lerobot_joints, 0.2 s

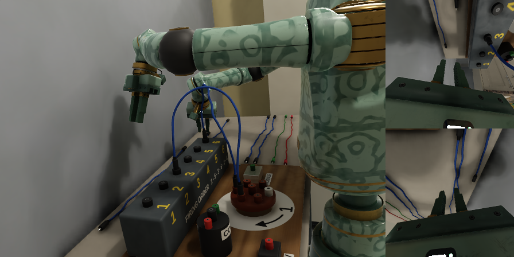R joints 67 40 -73 100 98 -135 8, 497 -275 919, 14 -40 -91, 99 13 10, 21. L joints 99 6 -87 66 118 -134 -12, 587 90 1076, 21 36 -91, -89 45 -2, 21. Torso joints 351. Base. Camera 188 822 1266, 30 -91 -29, -95 -27 -14
{"right_j1.pos": 67.1, "right_j2.pos": 39.7, "right_j3.pos": -73.2, "right_j4.pos": 100.4, "right_j5.pos": 97.7, "right_j6.pos": -134.9, "right_j7.pos": 8.3, "right_grip.pos": 19, "left_j1.pos": 98.7, "left_j2.pos": 6.5, "left_j3.pos": -87.2, "left_j4.pos": 66.0, "left_j5.pos": 118.4, "left_j6.pos": -133.7, "left_j7.pos": -11.5, "left_grip.pos": 19, "t1.pos": 351.4, "forward.pos": 0.0, "left.pos": 0.0, "turn_left.pos": 0.0}

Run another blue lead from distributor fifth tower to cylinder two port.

{"right_j1.pos": 66.6, "right_j2.pos": 36.2, "right_j3.pos": -73.8, "right_j4.pos": 93.3, "right_j5.pos": 92.5, "right_j6.pos": -134.4, "right_j7.pos": 2.9, "right_grip.pos": 27, "left_j1.pos": 98.7, "left_j2.pos": 6.5, "left_j3.pos": -87.2, "left_j4.pos": 65.8, "left_j5.pos": 118.3, "left_j6.pos": -133.7, "left_j7.pos": -11.6, "left_grip.pos": 27, "t1.pos": 351.4, "forward.pos": 0.2, "left.pos": -0.2, "turn_left.pos": 0.0}
